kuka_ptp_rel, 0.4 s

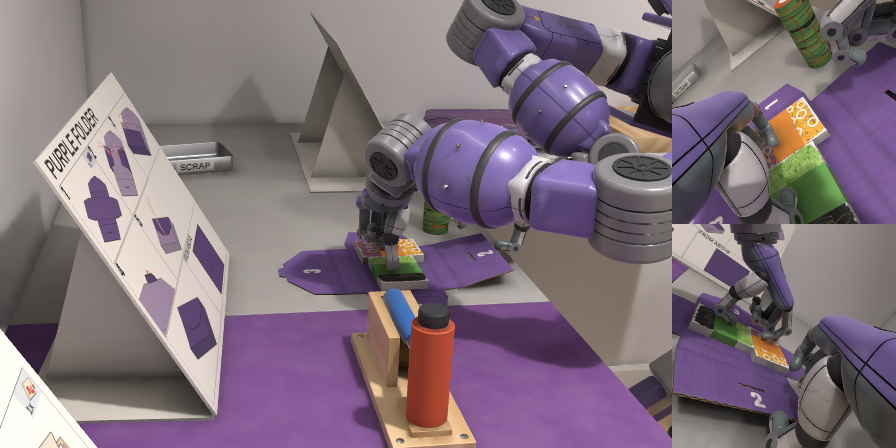R joints 143 3 -119 135 54 -115 153, 434 -25 30, 41 -16 -90, 84 -32 44, 30, tips 15 15 107, 16 78 108, 6 44 75, -10 40 66. L joints 117 27 -81 79 107 -64 -45, 570 -7 11, 1 -2 -100, 1 100 -2, 30, tips 14 -16 107, 16 -78 107, 6 -44 74, -9 -40 66. Torso joints 269. Base. Camera 827 1100 481, -15 -93 -35, -99 15 3

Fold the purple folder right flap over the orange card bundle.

R: PTP_REL {A1 3.62, A2 0.59, A3 3.29, A4 -4.12, A5 6.88, A6 0.27, A7 -1.74}
R: GRIP(28.6)
L: PTP_REL {A1 0.08, A2 0.01, A3 0.05, A4 -0.04, A5 0.06, A6 -0.09, A7 -0.02}
L: GRIP(31.2)
L: SET_thumb({thumb_x 0.9, thumb_y -0.1, thumb_z -0.2})
SET_torso({t1 -0.9})
